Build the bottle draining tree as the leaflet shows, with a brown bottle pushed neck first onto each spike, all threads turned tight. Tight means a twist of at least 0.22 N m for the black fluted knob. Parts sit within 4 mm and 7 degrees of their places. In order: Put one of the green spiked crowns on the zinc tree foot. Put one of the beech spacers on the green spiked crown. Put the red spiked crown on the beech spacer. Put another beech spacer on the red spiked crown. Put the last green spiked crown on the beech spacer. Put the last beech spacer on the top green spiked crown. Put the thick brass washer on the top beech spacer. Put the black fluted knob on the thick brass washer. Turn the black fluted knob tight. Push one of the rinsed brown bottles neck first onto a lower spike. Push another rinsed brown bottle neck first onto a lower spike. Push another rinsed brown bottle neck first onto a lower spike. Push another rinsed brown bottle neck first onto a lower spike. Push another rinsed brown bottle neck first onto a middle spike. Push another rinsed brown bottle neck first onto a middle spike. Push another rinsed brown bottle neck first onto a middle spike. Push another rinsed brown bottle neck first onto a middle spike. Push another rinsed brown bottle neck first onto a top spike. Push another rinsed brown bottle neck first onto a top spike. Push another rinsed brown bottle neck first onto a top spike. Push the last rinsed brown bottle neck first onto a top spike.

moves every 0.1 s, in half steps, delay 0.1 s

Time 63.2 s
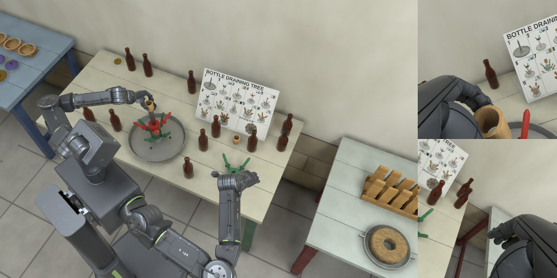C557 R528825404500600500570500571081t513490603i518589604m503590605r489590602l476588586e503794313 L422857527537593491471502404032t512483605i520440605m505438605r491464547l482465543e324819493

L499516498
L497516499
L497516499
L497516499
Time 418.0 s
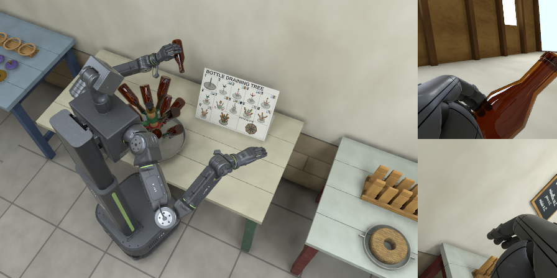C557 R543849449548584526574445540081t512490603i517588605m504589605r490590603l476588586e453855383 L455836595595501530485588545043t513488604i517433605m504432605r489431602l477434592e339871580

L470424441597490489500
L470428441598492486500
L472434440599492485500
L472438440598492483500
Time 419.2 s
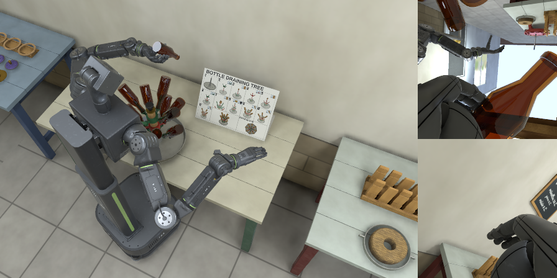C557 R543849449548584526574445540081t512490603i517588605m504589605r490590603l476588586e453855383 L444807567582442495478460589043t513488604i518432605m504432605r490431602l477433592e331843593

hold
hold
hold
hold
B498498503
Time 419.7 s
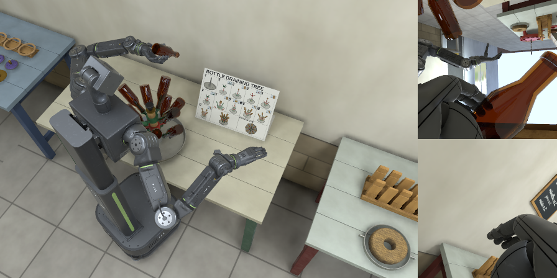C557 R543849449548584526574445540081t512490603i517588605m504589605r490590603l476588586e453855383 L444806566580441490476453585043t513488604i518432605m504432605r490431602l477433592e331841593

L499500498 B492494511
B484486523
B476479535
B468472546
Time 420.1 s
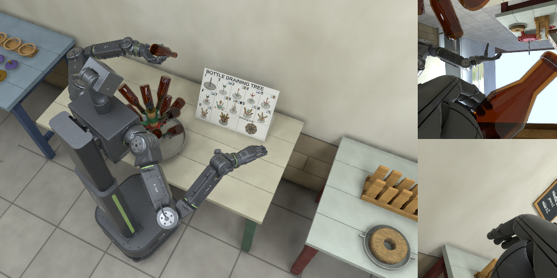C557 R543849452547584527572445543081t512490603i517588605m504589605r490590603l476588586e455855382 L440806565581441493473453584043t513488604i518432605m504432605r490431602l477433592e327840587

B462466555
B457461562
B454458568
B452456572
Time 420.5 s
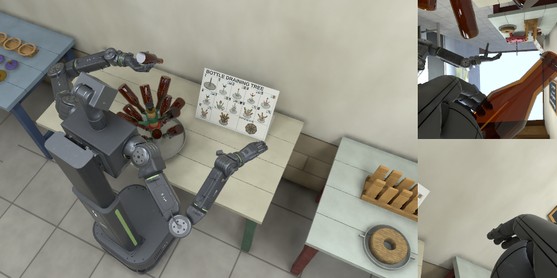C557 R544849456542584534565445553081t512490603i517588605m504589605r490590603l476588586e469855374 L425805551581441506460453579043t513488604i518432605m504432605r490431602l477433592e309840556

B452455573
Lt499465488i500520496m500512497l500502500 B452455571
B454457568
B458461563
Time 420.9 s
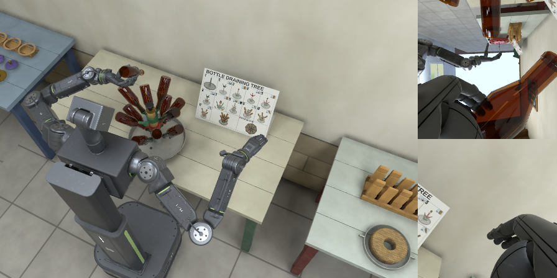C557 R545849464534584543552445566081t512490603i517588605m504589605r490590603l476588586e489855367 L407805531578441523444453568043t513488604i518432605m504432605r490431602l477433592e293840511

B463466556
B468472546
B475478536
B483486524
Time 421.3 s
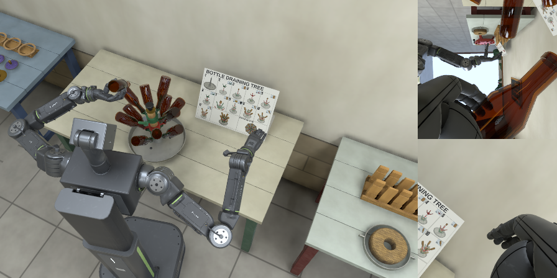C557 R544849470526584548540445574081t512490603i517588605m504589605r490590603l476588586e505855365 L397805512573442536434453558043t512488604i518433605m503432605r490431602l477433592e288840474

B492493512
hold
hold
hold
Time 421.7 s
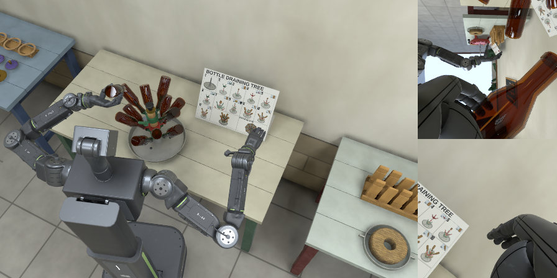C557 R544849471524584549536445575081t512490603i517588605m504589605r490590603l476588586e510855365 L395805507571442539431453555043t512488604i518433605m503432605r490431602l477433592e288840464

hold
hold
hold
hold
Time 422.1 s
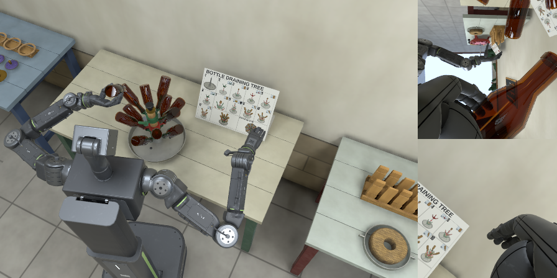C557 R544849471524584549536445575081t512490603i517588605m504589605r490590603l476588586e510855365 L395805508571441539431453555043t512488604i518433605m503432605r490431602l477433592e288840464

Lt501465489r500505499
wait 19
L501516494498512501500t502465489
L504534491498526501500
L505556478496542500500
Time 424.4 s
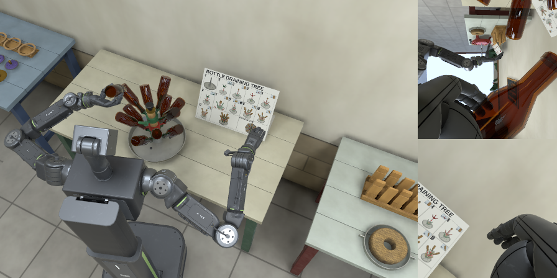C557 R544849471524584549536445575081t512490603i517588605m504589605r490590603l476588586e510855365 L395807507572442537433453557043t513488604i518433605m503432605r489431602l477433592e288841464

L504574462490552495500
L502590440479544485500
L499600423471528476500
L501600419468498475500
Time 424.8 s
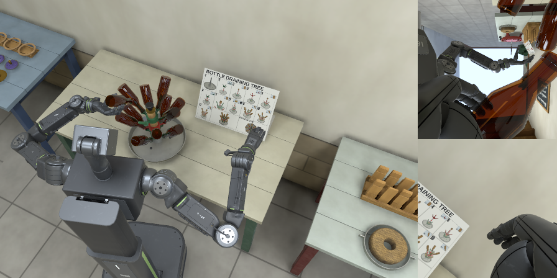C557 R544849472524584549536445576081t512490603i517588605m504589605r490590603l476588586e510855365 L396819500577441522448460575043t513488604i518433605m503432605r489431602l477434592e292849464

L505596429470474479500
L510584451476466489500
L513570475485472495500
L512554497493484500500
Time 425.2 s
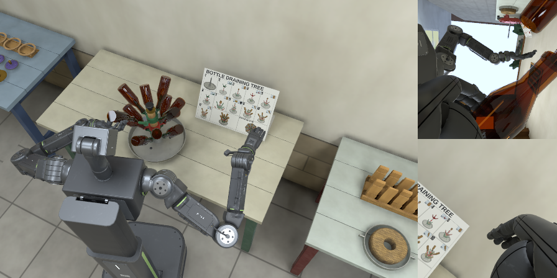C557 R544849471524584549536445575081t512490603i517588605m504589605r490590603l476588586e510855365 L397834491567438541436479574043t513488604i518433605m503432605r489431602l477434592e289861451

L511542507
L507526507
hold
hold
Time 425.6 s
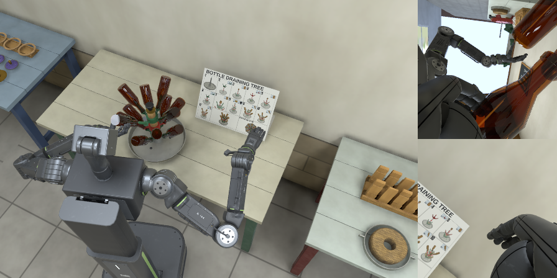C557 R544849472524584549536445575081t512490603i517588605m504589605r490590603l476588586e510855365 L398840492565438545432480571043t513488604i518433605m503432605r489431602l477434592e291865448

L500502500
hold
L500502500500498500500
hold
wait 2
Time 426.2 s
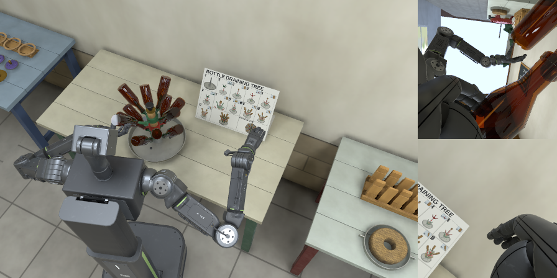C557 R544849472524584549536445575081t512490603i517588605m504589605r490590603l476588586e510855365 L399840492564439545432480570043t513488604i518433605m503432605r489431602l477434592e291866448

hold
L500500500501502497500
L502498499501504494500
L503500501500504493500
L504504502
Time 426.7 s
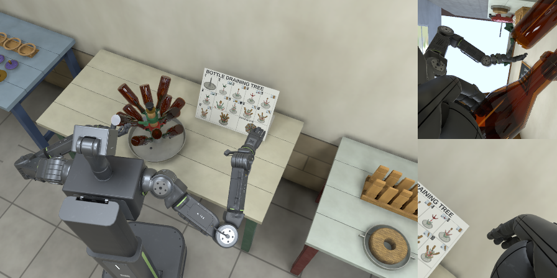C557 R544849471524584549536445575081t512490603i517588605m504589605r490590603l476588586e510855365 L399840492564437544432481571043t513488604i518433605m503432605r489431602l477434592e292866448

L505510504
L503512505
L504512507e503498508
L504512507e503498508
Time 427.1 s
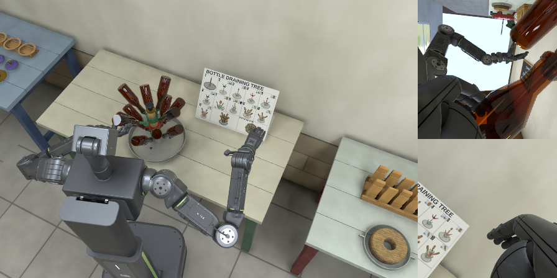C557 R544849471524584549536445575081t512490603i517588605m504589605r490590603l476588586e510855365 L400841493563436544432483572043t513488604i518433605m503432605r489431602l477434592e293868448

L504514507
L504514507
L504514507
L504512507
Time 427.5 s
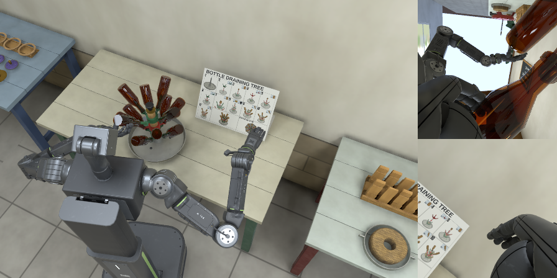C557 R544849471524584549536445575081t512490603i517588605m504589605r490590603l476588586e510855365 L400843494563436544432483571043t513488604i518433605m503432605r489431602l477434592e294868449

L503512505t500465489r500505500l501502500
L502510503
hold
hold
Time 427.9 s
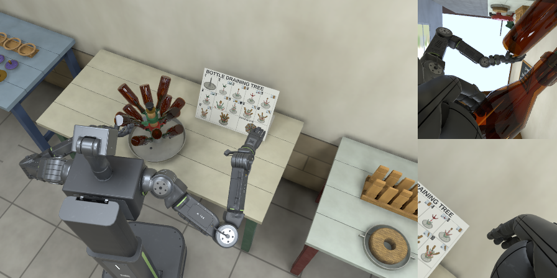C557 R544849471524584549536445575081t512490603i517588605m504589605r490590603l476588586e510855365 L401845495563436544432483571043t513488604i518433605m503432605r489431602l478434592e295869450

hold
L505520511
L512538523
L518556533
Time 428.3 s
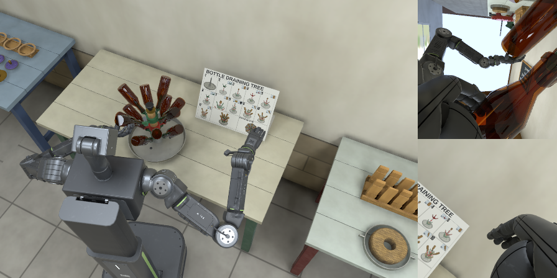C557 R544849471524584549536445575081t512490603i517588605m504589605r490590603l476588586e510855365 L401847496563436544432483572043t513488604i518433605m503432605r489431602l478434592e296870450

L521562537
L519556531
L515544524
L505528516
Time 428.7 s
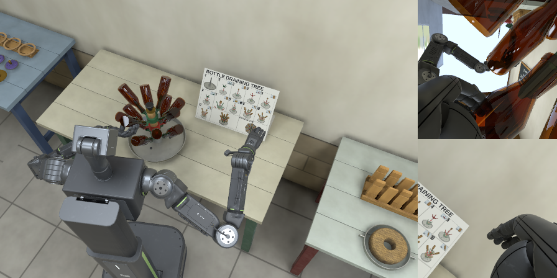C557 R544849471524584549536445575081t512490603i517588605m504589605r490590603l476588586e510855365 L405856501563436544432483572043t512488604i518432605m503432605r489431602l478433592e302874452

hold
hold
hold
L497506502
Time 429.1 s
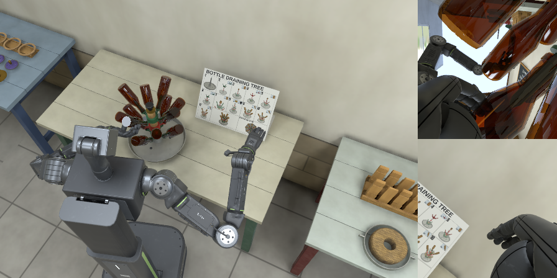C557 R544849471524584549536445575081t512490603i517588605m504589605r490590603l476588586e510855365 L406858503563436544432482572043t512488604i518432605m503432605r489431602l478433592e304875453

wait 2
L496506500t501480496i500511498m500507498r500503500l500502500
Lt500498500i500501500m500501500r500501500l500501500
L494506499t500501500i500499500m500499500r500499500l500499500
Lt500501500i500499500m500499500r500498500l500498500
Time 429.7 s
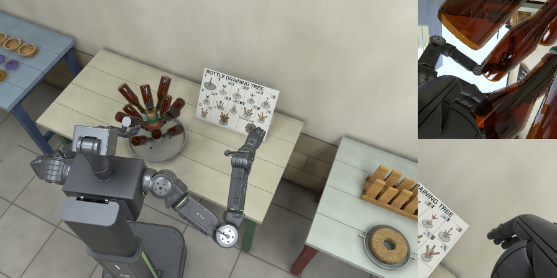C557 R544849471524584549536445575081t512490603i517588605m504589605r490590603l476588586e510855365 L406858503563436544432482572045t512489604i518432605m503431605r489430602l478433592e304875453

L492506498t500501500i500498500m500498500r500498500
L491506496t500502500i500498500m500498500r500497500l500497500
L484514489t500509500i500493500m500492500r500492500l500492500
L475524483t501513500i500487500m500486500r500488500l500488498
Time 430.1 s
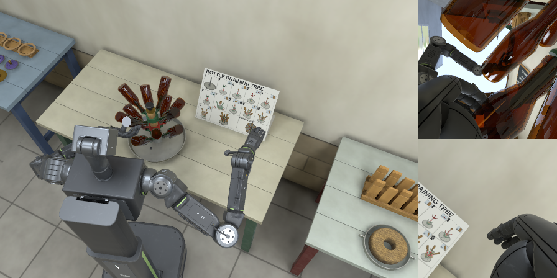C557 R544849471524584549536445575081t512490603i517588605m504589605r490590603l476588586e510855365 L405859503563436544432483571050t512491604i518428605m503428605r489428602l478431592e303875452

L460540471498500501500t501515500i499486500m500484500r501486500l499487496
L448548462496498500500t501513499i499488499m500488500l499489495
L449542456487494501500r501493499
L458524456475488502500
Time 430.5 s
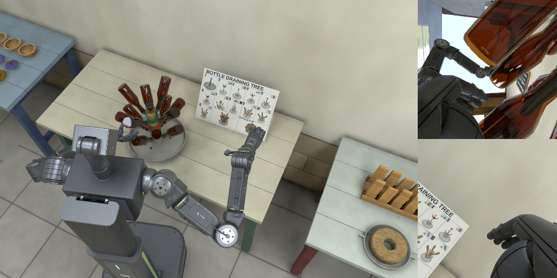C557 R544849472524584549536445575081t512490603i517588605m504589605r490590603l476588586e510855365 L400864499563437545432483571081t513507604i518413605m503412606r489413603l477416588e299875447

L466502460458482500500l500498499
L466488465443476500500
L457480477434472496500
L445480495429468495500
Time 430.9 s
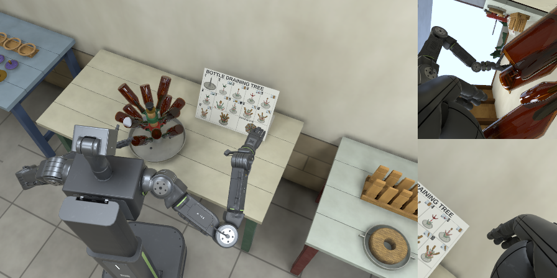C557 R544849471524584549536445575081t512490603i517588605m504589605r490590603l476588586e510855365 L393866493559449563426497567081t513511603i517412605m503410606r490410602l476412586e291872436

L429486519425468490500
L416492543425466486500
L402498566422466478500
L392502584420464474500
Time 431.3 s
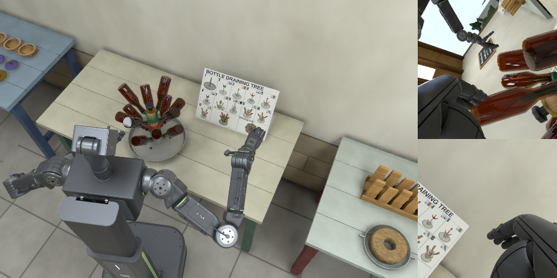C557 R544849471524584549536445575081t512490603i517588605m504589605r490590603l476588586e510855365 L382864496544479587416524548081t513511603i517412605m503410606r490410602l476412586e285867423

L387504594420462470500
L386504600419462466500
L387502602420460463500
L390498600421460460500e540554501
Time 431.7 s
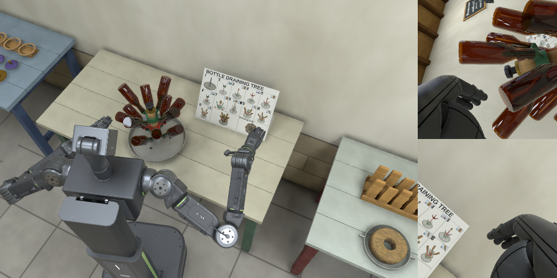C557 R544849471524584549536445575081t512490603i517588605m504589605r490590603l476588586e510855365 L364865510525516595415552514081t513511603i517412605m503410606r490410602l476412586e283865417

L399492587421462457500e558572513
L406486573422462454500e565576532
L418478558422464454500
L427472546423462456500
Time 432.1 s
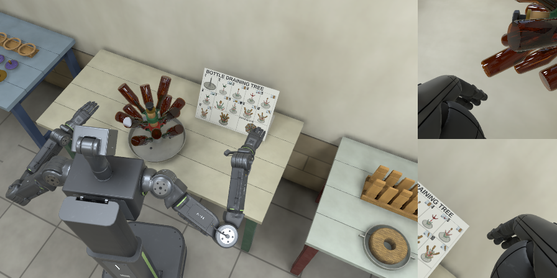C557 R544849471524584549536445575081t512490603i517588605m504589605r490590603l476588586e510855365 L347865525514553583431565470081t513511603i517412605m503410606r490410602l476412586e290873419

L437468539429464457500
L447466536436466462500
L460472527451474471500
L472478520465480482500
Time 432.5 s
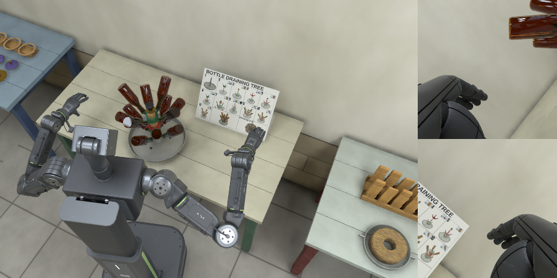C557 R544849471524584549536445575081t512490603i517588605m504589605r490590603l476588586e510855365 L336862531517580558455558432081t513511603i517412605m503410606r490410602l476412586e294877431

hold
L493494504491494496500
hold
hold
